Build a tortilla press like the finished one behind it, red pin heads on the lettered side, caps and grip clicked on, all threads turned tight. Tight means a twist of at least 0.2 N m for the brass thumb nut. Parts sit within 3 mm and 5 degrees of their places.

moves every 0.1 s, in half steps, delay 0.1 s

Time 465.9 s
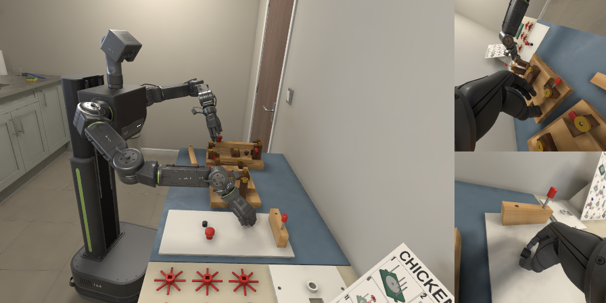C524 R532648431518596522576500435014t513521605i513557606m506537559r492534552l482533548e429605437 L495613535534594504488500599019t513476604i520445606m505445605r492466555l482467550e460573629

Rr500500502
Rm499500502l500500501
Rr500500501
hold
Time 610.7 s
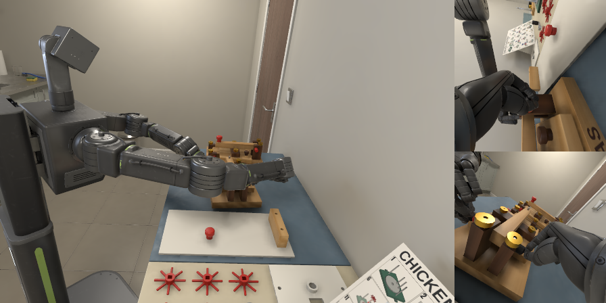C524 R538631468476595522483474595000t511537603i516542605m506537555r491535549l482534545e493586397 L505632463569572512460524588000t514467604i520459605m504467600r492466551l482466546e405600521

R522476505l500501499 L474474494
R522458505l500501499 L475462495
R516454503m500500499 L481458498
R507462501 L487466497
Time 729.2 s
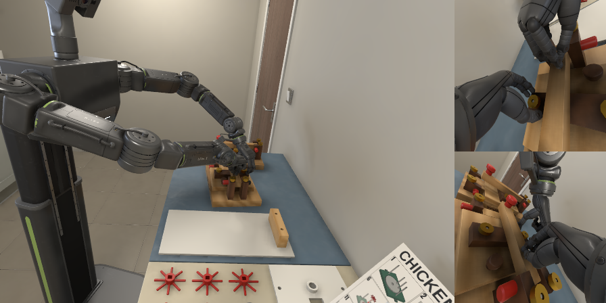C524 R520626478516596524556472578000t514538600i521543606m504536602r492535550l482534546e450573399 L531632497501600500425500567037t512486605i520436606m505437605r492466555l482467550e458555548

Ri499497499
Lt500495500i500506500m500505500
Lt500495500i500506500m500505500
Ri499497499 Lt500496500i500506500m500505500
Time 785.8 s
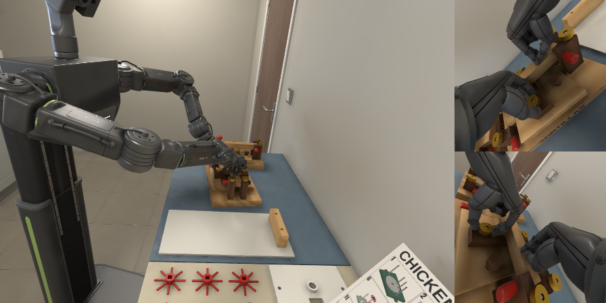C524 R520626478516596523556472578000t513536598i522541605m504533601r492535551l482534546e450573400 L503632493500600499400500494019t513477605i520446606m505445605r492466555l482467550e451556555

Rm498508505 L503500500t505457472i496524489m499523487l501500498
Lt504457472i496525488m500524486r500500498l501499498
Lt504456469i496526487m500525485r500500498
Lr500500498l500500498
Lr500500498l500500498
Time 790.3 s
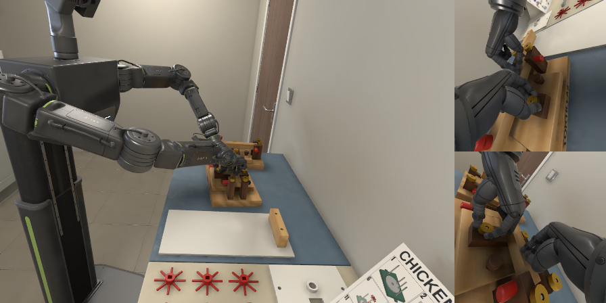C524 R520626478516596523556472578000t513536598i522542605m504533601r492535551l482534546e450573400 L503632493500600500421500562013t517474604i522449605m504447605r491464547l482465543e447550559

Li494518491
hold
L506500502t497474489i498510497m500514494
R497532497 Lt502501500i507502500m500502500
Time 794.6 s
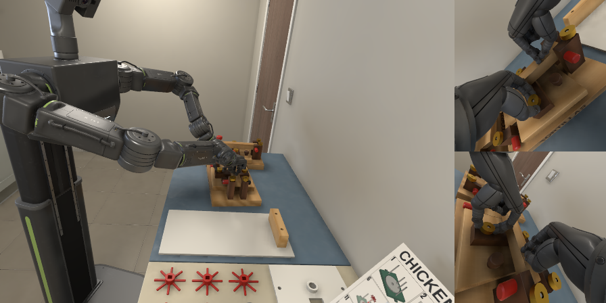C524 R520626478516596523556472578000t513536598i521541605m504535601r492535551l482534546e450573400 L504632495500600500400500495016t513475604i519445605m506447605r492466553l482467548e451556555

Lt506462478i497522490m497521489r500500498l500500498
Lt506458473i493523489m495522487r500500498l500500498
Lt507455469i494526487m495524486r500500498
R495530496 Lm498524486r500500498l500499498
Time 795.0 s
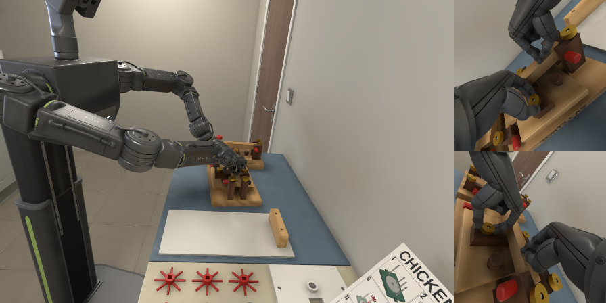C524 R520626479516596523556472578000t513535598i521541605m504535601r492535551l482534546e450573400 L504632495500600500400500495016t513475604i519446605m506448605r492466551l482467546e451556555

L501502498500506500500r500499498
L503502497500516500500
L503502497500524500500
L503502497500530500500
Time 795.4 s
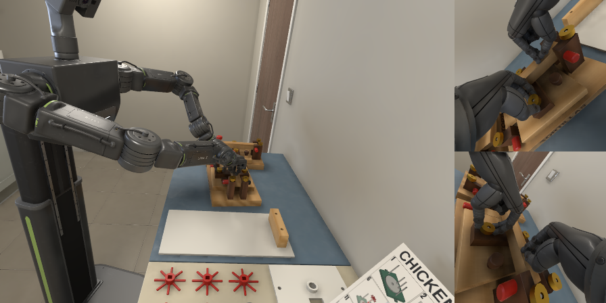C524 R520626479516596523556472578000t513535598i521541605m504535601r492535551l482534546e450573400 L504632495500600500400500498015t513475604i520446605m504449604r492466548l482466544e450556556

L503502497500534500500i496527487m500521487r500499499l500499499
L503502497500534500500e488488511
L503500497500536500500
L503500497500534500500t504456469i497528486m500519488r500499499
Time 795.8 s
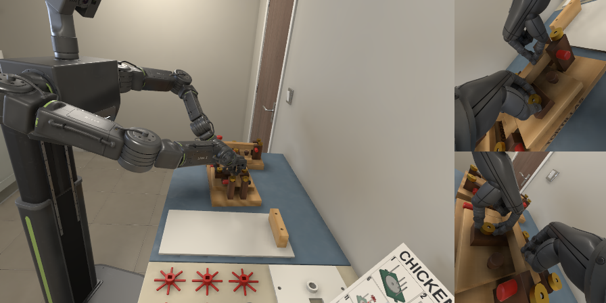C524 R520626479516596523556472578000t513535598i521541605m504535601r492535551l482534546e450573400 L504632495500600500401500515014t516475604i519445605m504451604r492465547l482465543e448555558

L501502496500534500500
L502502494500534500500t501456470m500518490
L501500493499532502500
L501500493499526502500
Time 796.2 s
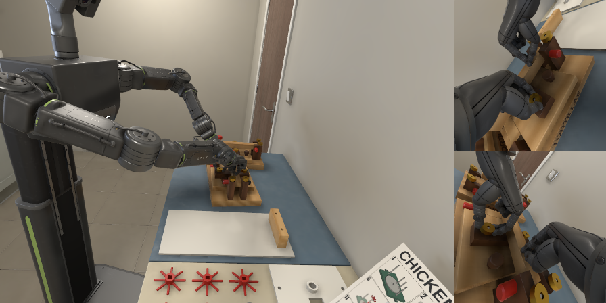C524 R520626479516596523556472578000t513535598i521541605m504535601r492535551l482534546e450573400 L504632495500600500406500533014t520474603i518444605m505452604r492464547l482465543e447553559

L501500493500520500500t497457470i497529485m499516490
L499500494500514500500
L499500494500512500500
L501500493500512500500t495457470i494528486
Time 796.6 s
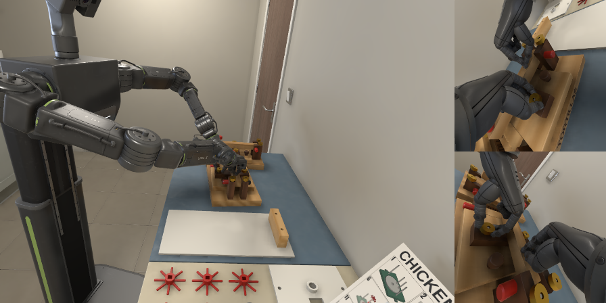C524 R520626479516596523556472578000t513535598i521541605m504535601r492535551l482534546e450573400 L504632495500600500410500544012t521474603i521445605m505453604r492464547l482465543e446552560

L501500493500514500500
L501500498500498500500
Lt494457470
hold
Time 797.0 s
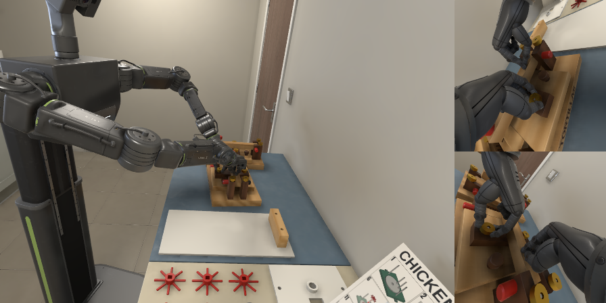C524 R520626479516596523556472578000t513535598i521541605m504535601r492535551l482534546e450573400 L504632495500600500412500548012t522474603i522445605m505453604r492464547l482465543e446552560

hold
hold
L501500493500512500500
L499500492499522502500
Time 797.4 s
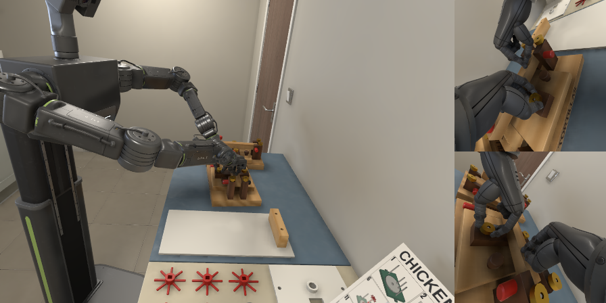C524 R520626479516596523556472578000t513535598i521541605m504535601r492535551l482534546e450573400 L504632495500600500411500545012t521474603i522445605m505452604r492464547l482465543e446552560

Rt497498501 L500500490499530502500
L499498492499530502500
L499498492500522500500
hold
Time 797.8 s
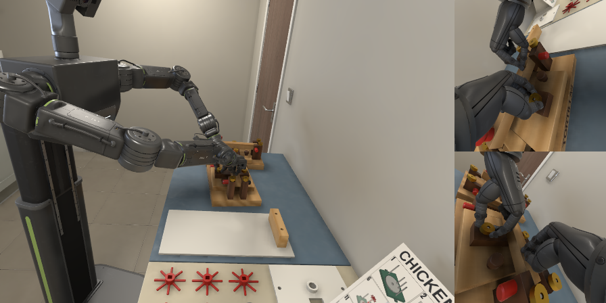C524 R520626479516596523556472578000t513535598i521540605m504535601r492535551l482534546e450573400 L504632495500600500418500557012t522474603i522445605m505453604r492464547l482465543e446551560

hold
Lt493457470i494527486m499515491
hold
hold
L501500498500500500500
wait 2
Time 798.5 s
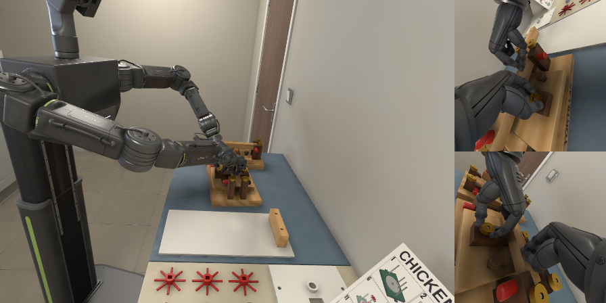C524 R520626479516596523556472578000t513535598i521541605m504535601r492535551l482534546e450573400 L504632495500600500419500559012t521474603i521445605m505453604r492464547l482465543e446551560

hold
L501500498500500500500
hold
hold
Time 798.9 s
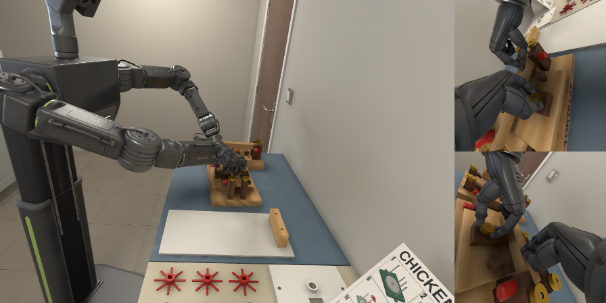C524 R520626478516596523556472578000t513535598i521541605m504535601r492535551l482534546e450573400 L504632495500600500419500558013t521474603i521445605m505452604r492464547l482465543e446551560

hold
L499500494500504500500t495466482i496521492m499511494
L499500492499506502500t496489497i499506498m500503498
L499500492t500501500i500499500m500499500
L499500492499506502500t499502500i500499500m501498500
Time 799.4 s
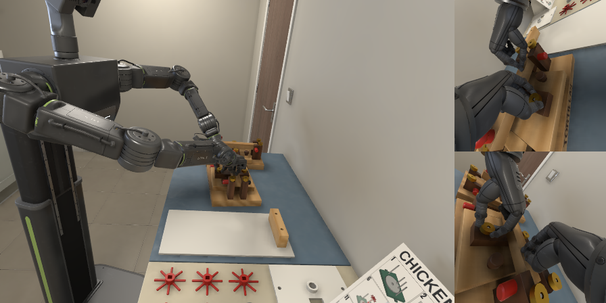C524 R520626479516596523556472578000t513535598i521541605m504535601r492535551l482534546e450573400 L504632495500600500419500559013t522474603i521444605m504452604r492464547l482465543e446551560

Lt499502500i500498500m501498500
L498500493500502500500t499502500i500498500m501497500
Lt497506500i500494500m501490501r500500501l500500501
Lt493510501i500492500m501483501r500501503l500501503
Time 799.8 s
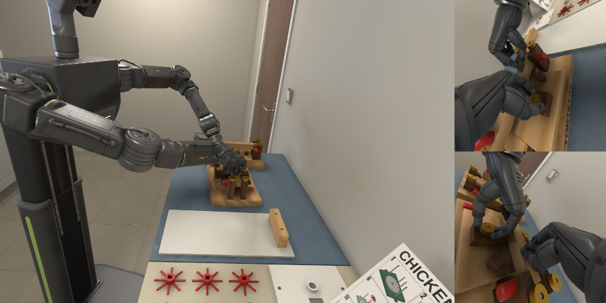C524 R520626479516596523556472578000t513535598i521540605m504535601r492535551l482534546e450573400 L504632495500600500420500560018t522477603i521442605m504451604r492464547l482465543e446551560

Lt493507501i499495500m502482501l501503504
R497530497 Lt494503501i499499500m501492501r500502505l500501503
Lm500500501r500500504
Lt498500500m500503500r500500503l500500501
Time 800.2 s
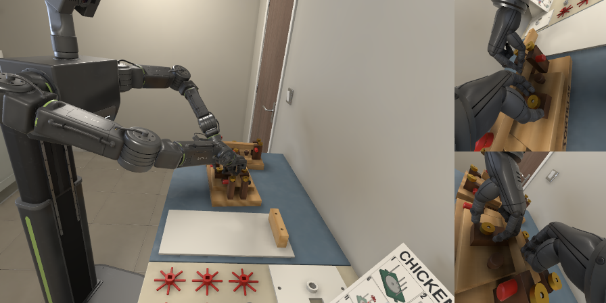C524 R520626478516596523556472578000t513535598i521541605m504535601r492535551l482534546e450573400 L504632494500600500420500560039t515485604i520435606m506433605r492465550l482467546e446551559

Lr500500503l501501503
R497522497 Lt499495500i500506500m500505500l501501503
R497508497 L503500500m500505500
R497492497 Li500506500m500505500
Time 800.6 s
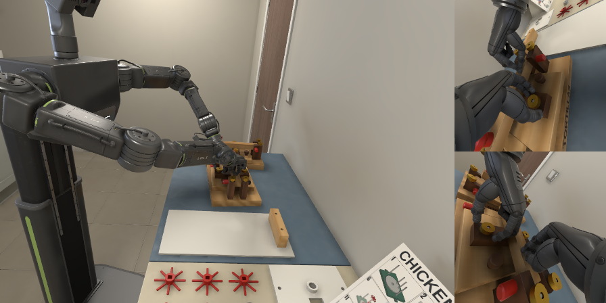C524 R520626478516596523556472578000t513535598i521541605m504535601r492535551l482534546e450573400 L504632494500600500420500560035t513484604i520437606m506437605r492466555l482467549e446551560

R497474497 Lt500496500i500506500m500505500
R497462497t496498501 Lt500496500i500506500m500505500
R494460498 Lt500495500i500506500m500505500
R493472496 Lt500501500m500505500
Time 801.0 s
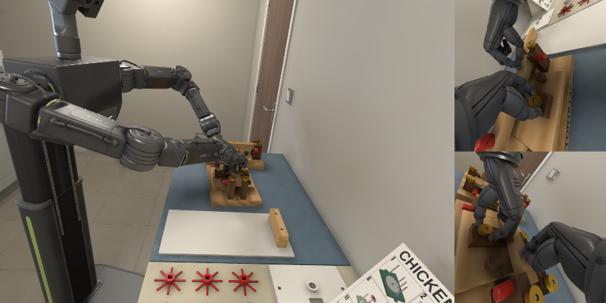C524 R521624479515597522556474578000t511534599i520539604m503540605r492535551l482534546e451571398 L505632494499600500420500560023t513480605i520445606m506444605r492466555l482467550e446551560

Rt499491502i501503501m501502501r500499505l500499504 Lt500501500i500501500m500505500
Li499501499m500505500
Rt500493502i500503501m501501500 Lt500495499i499505499m500501499
R496498499t501497502 Lt501489498i499507498m499503498r500500499l500500499
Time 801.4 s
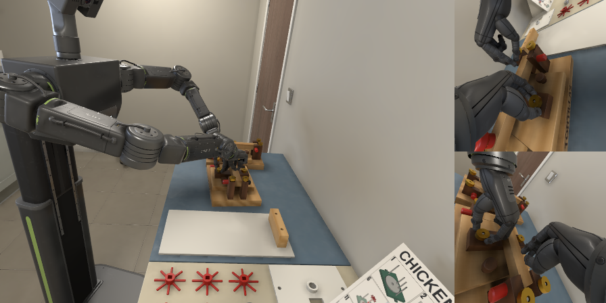C524 R520620478515597521556474578000t509528601i520539604m503542606r492534554l482533549e451569397 L505632494500600500420500560021t512481605i520446606m506449606r492466555l482467550e446551560

Rt502500502 Lt501486497i499508498m499504498r500500497l500500498
Rt502497501m501499499 Ll501500498
Rt502503499i500499499m501497498r500500499l500500499 Li499508498m500505498l501500498
Rt502510497i499496498m500495497r500500497l500500498 Lr500500498l501500498
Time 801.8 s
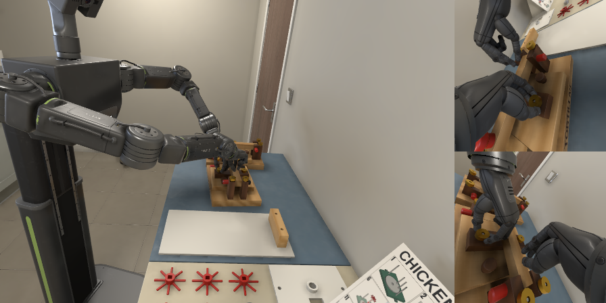C524 R520620478515597521556474578003t511525603i519539605m504541605r492534555l482533550e451569397 L505632494500600500420500560017t512478605i520447606m505449605r492466553l482467548e446551560

Rt502513497i499496498m499494497l501500498 Lm500504498r500500498l500500498
Rm500496498r500500498l501500498 L494498498
Rt501500501i501503501m501501501r500500498l501500498 L493498496t502488497r500500498l500500498
Rt501498501i501504501m501502501r500500498l500500498
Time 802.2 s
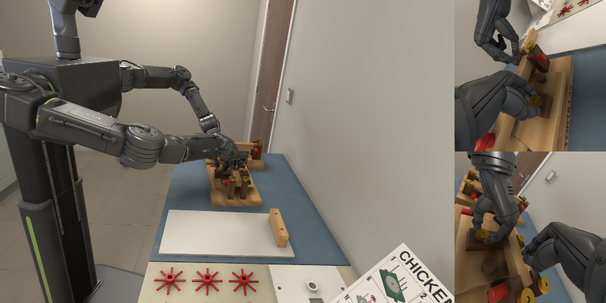C524 R520620478515597521556474578000t511530601i519535603m504537603r492534553l483533548e451569397 L505632494500600500420500560017t512478605i521447606m505449605r492466551l483467546e446551560

Rt500496502i502506502m501504502r500500503l499500503 L493498496r500500498l500499498
Rt500501501 Lt502487497i498509497m500505498
Ri501505502l500500503 Lt503486496i498510497m500506498r499499498
Rt501503500 Lt503484495i498511496m500507497l500499499
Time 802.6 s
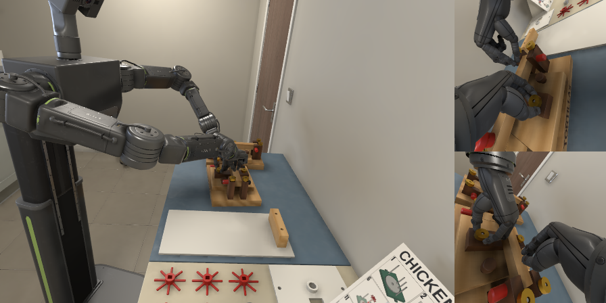C524 R520620478515597521556474578000t511527603i519538604m505541605r492534554l482533549e451569397 L504632494500600500420500560017t511478605i520447606m505449605r492466549l482467544e446551560

Rt501503501
Rt501503501 Lr500499499
Rt501503501 L497498497l500499500
Rt500505500 L498498496
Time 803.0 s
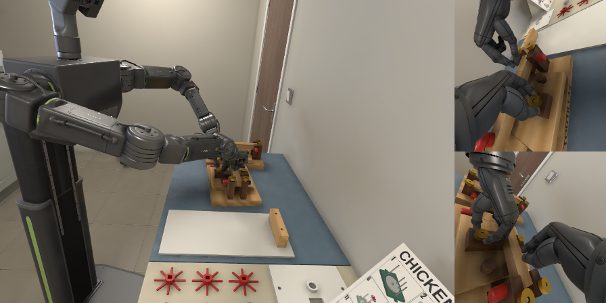C524 R520620478515597521556474578000t512531604i520542605m505541605r492534555l482533550e451569397 L504632494500600500420500560017t511477604i520447606m505449605r491465547l482466543e446551560

Rt500505500 L501496496
Rt500504499i499498499m500498499
Rt501508497i499496498m499496498r500500499l500500498
Rt500503498i500498499m500498498r499500497 Lt503486496i499509497m500504498r500499500
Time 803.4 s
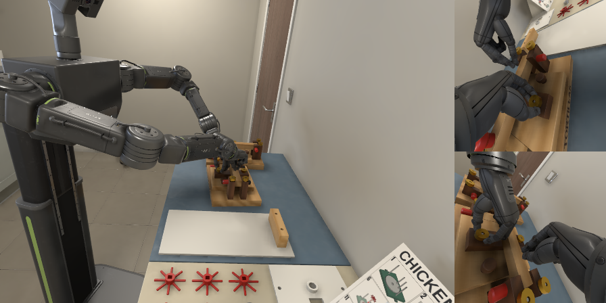C524 R520620478515597521556474578000t512534605i520542606m506542606r492534555l482533550e451569397 L504632494500600500420500560017t511478604i520448606m505450605r492464547l482465543e446551560

Rt501504499m500498499l500500498 Lt503488497i499508498m500503499
Rr500500498l500501498
Rr500500498
L497498497
hold
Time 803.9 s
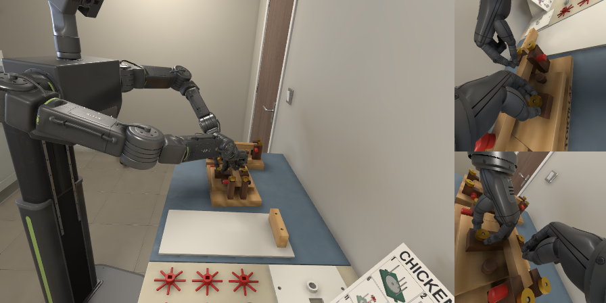C524 R520620478515597521556474578000t513535605i520542605m506542605r492534551l482534547e451569397 L505632494500600500420500560017t512479604i521448606m506449605r492464547l482465543e446551560

Ri499498499 Lt502491498i498506498m500502499
Lt501497500i499502500m500501500
Rl501500499 Lt500501500i500499500m500499500
Lt500501500i501499500m500499500
Lt500501500i500498500m500498500
Lt500502500i500498500m500497500
Lt500505500i500493500m500493500r500501501l500501501
Lt501507500i500490499m500490500r500500503l500500502
Lt501504500i499492499r500501504l500501503
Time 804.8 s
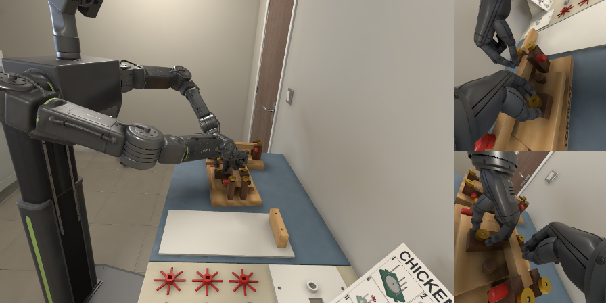C524 R520620478515596521556474578000t513535605i520542605m506542605r492534551l482534546e451569397 L505632494500600500420500560026t512482605i521443606m506445605r492464547l482465543e446551560

Lt501500500i499496499m500495500l501502503
Lr500502504l501502504
Lr500501504
Lr500501503l500500503
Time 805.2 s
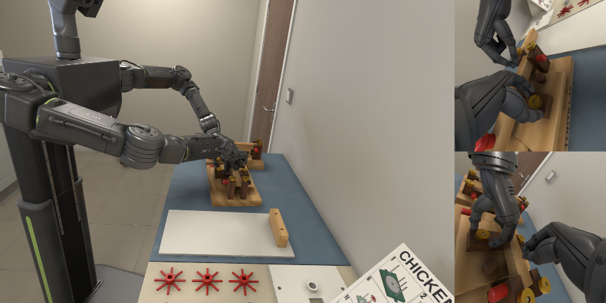C524 R520620478515597521556474578000t513535605i520542605m506542605r492534551l482534546e451569397 L505632494500600500420500560037t513485605i520436605m506437605r492465552l482467547e446551560

L496498499t500494500i500505500m500505500r500500502
L491498498
Lt500494500m500505500
L493498496t500495500i500504500m500505500
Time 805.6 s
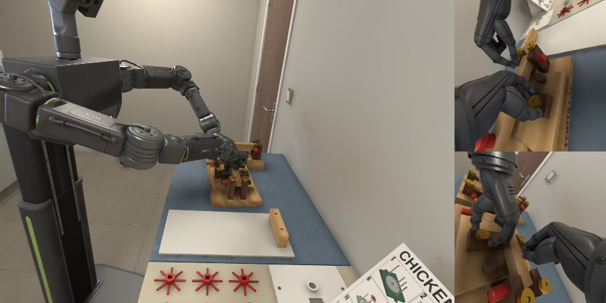C524 R520620478515597521556474578000t513535605i520542605m506542605r492534551l482534546e451569397 L504632494500600500420500560029t513481605i520439605m506440605r492466555l482467550e446551560

Lt500495500i500504500m500505500
Lt500500499i500504500m500505500
Li500504500m500506500
Li500505500m500500499
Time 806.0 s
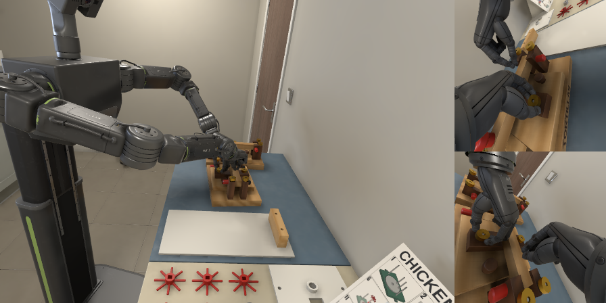C524 R520620478515597521556474578000t513535605i520542605m506542605r492534551l482534546e451569397 L504632494500600500420500560021t512478605i520444605m506445606r492466555l482467550e446551560

Lt500498500i500500499m500502499
Lt501491498i500501499m499504498r500500499l500500499
Lt501487497i499503499m499506498r500500497l501500498
Li499504499
Lt502490498i499505499m500506498l501500498
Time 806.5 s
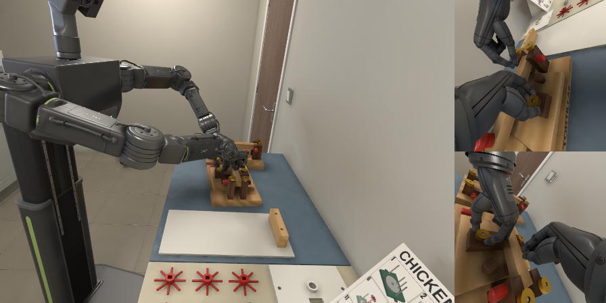C524 R520620478515597521556474578000t513535605i520542605m506542605r492534551l482534546e451569397 L504632494500600500420500560019t512477604i520445605m505446605r492466554l482467549e446551560

Lr500500498l500500498
Lr500500498l500500498
L498498499m500506498r500500498l500500498
L500498497
L501498498r500500498l500499498
L504498498
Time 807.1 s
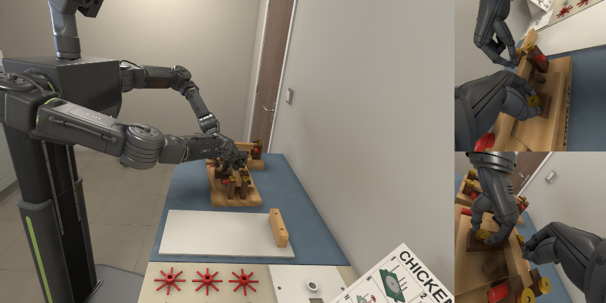C524 R520620478515597521556474578000t513535605i520542605m506542605r492534551l482534546e451569397 L504632494500600500420500560019t512478604i519446605m505447605r492466550l482467545e446551560

hold
Lt501488497r500499498l500499499
Lt501486496i500505499
Lt501484496m500506498l500499499
Lr499499499
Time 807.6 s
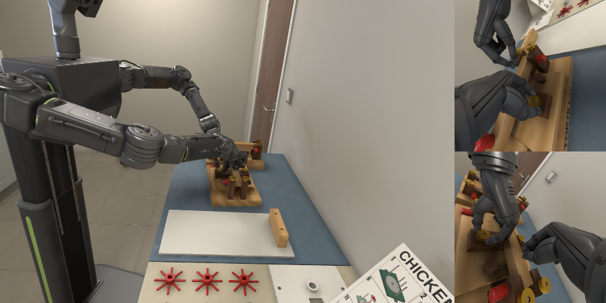C524 R520620478515596521556474578000t513535605i520542605m506542605r492534551l482534546e451569397 L505632494500600500420500560018t512478604i520446605m505448605r492465547l482465543e446551560

Li499505498
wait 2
Lt501492498i499503499m500503499
Lt500499500i500500501m500500501
Lt500501500i500499500m500499500
Lt500501500i500498500m500498500
Lt500501500i500497500m500497500
Lt500502500i500497500m500497500
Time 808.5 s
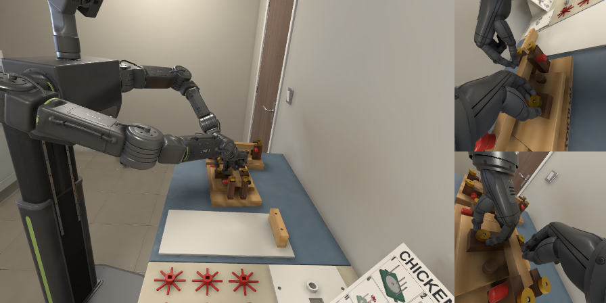C524 R520620478515597521556474578000t513535605i520542605m506542605r492534551l482534546e451569397 L505632494500600500420500560022t512480605i520445605m506446606r491465547l482465543e446551560

Lt500507499i500493500m500491499r500500502l500501502
Lr500501503l501502503
Lt500503500i500495500r500501506l500501503
hold
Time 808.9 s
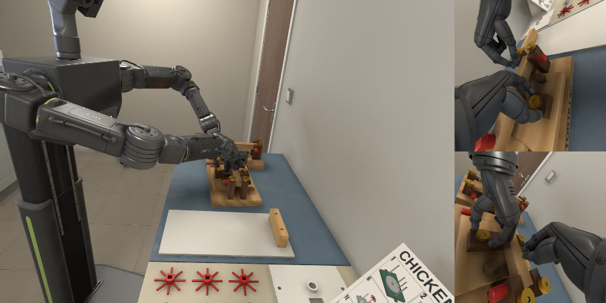C524 R520620478515596521556474578000t513535605i520542605m506542605r492534551l482534546e451569397 L505632494500600500420500560036t512486604i520438605m506438605r491465549l482466545e446551560

Lt500499500l500500501
Lt500499500r500500502l500500501
R495490488 L497488500t500503500i500496500m499496500r500500502l500500501
R488476470499500502500 L497468500l500500501
R483454442497502503500e509464432 L506448521l501500501
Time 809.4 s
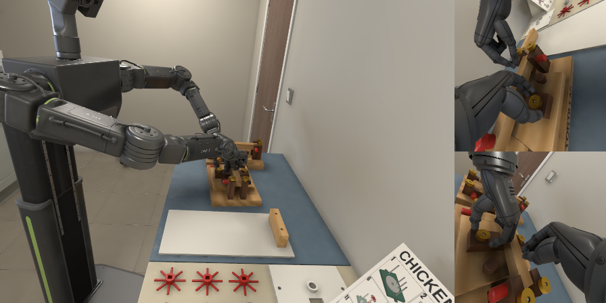C524 R520620478515597522556474578000t513535605i520542605m506542605r492534551l482534546e451569396 L505631494500600500420500560038t512486604i520436605m506436605r491466554l481466547e446551560

R477430411495502503500 L521434551l501500501
R470418385493504505500 L534432582l500500501
R465418366492504506500 L541434598l500500501
R463432353492504506500 L541444595l500500501
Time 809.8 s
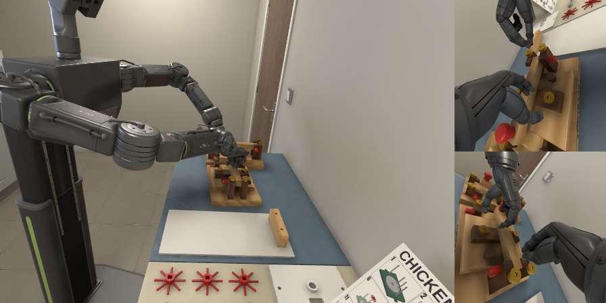C524 R517611466514597519557476578000t513535605i520542605m506542605r492534551l482534546e452562382 L508622501500600500420500560043t512489604i520433605m505433605r491466555l482466548e441547563

R461454342491504508500e457462369 L535456583
R461474336491504508500e448472377 L525476561
R461488333490504510500e437476381 L516494537
R459496332490504510500e432488393 L506506518
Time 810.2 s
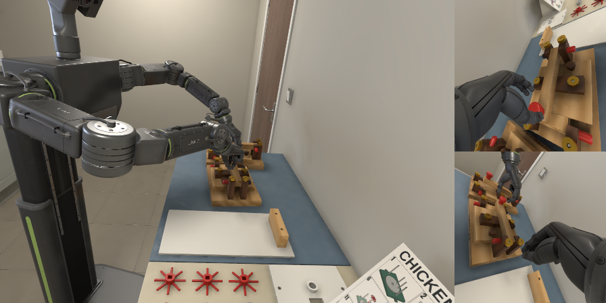C524 R511602442511598514560482578000t513535605i520542605m506542605r492534551l482534546e445555360 L515615515500600499420500560043t512489604i520433605m505433605r491466555l482467549e436546566

R459498332490504510500e426492401 L501508506
R459498332491504508500e421490407
R459500332491504508500e419490416 Le507496498
R459500332491504508500
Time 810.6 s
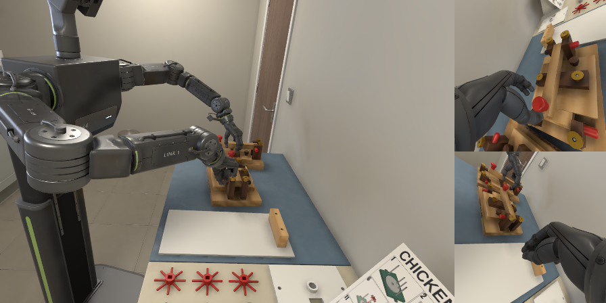C524 R505602415507599509563489577000t513535605i520542605m506542605r492534551l482534546e433553342 L516616518500600500420500560043t512489604i520433605m505433605r491466555l482467549e437546566

R459498332491504508500
R459500335491504508500
R463500340491504508500
R466500356491502508500e437490464
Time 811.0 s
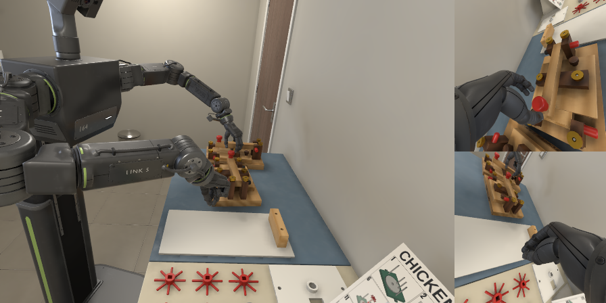C524 R498602388504600504565495576000t513535605i520542605m506542605r492534551l482534546e418552330 L516616518500600500420500560043t512489604i520433605m505433605r491466555l482467549e437546566

R469500377492502506500
R476498406493502505500
R484498435
R490498461
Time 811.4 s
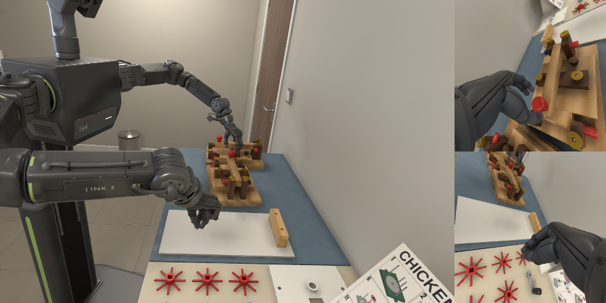C524 R493602366500600500566500575000t513535605i520542605m506542605r492534551l482534546e408551325 L516616517500600500420500560043t512489604i520433605m505433605r491466555l482467549e437546566

R492500481499500502500
hold
hold
hold
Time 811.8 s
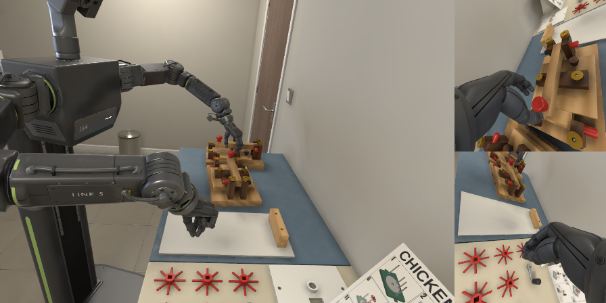C524 R491602361499600499567502575000t513535605i520542605m506542605r492534551l482534546e407551324 L516616518500600500420500560043t512489604i520433605m505433605r491466555l482467549e437546566

hold
hold
R500498500
R502498501
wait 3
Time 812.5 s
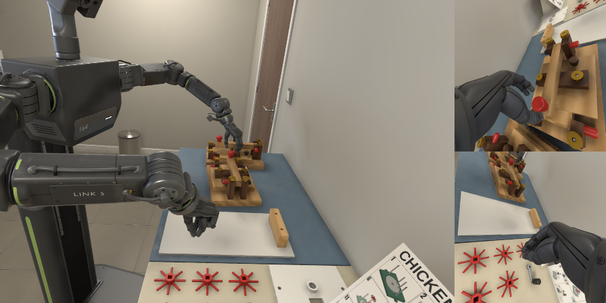C524 R492602361499600499567502574000t513535605i520542605m506542605r492534551l482534546e407551324 L516616518500600500420500560043t512489604i520433605m505433605r491466555l482467549e437546566

hold
L498510499
L497522500
R497500500 L497528500
L497524500
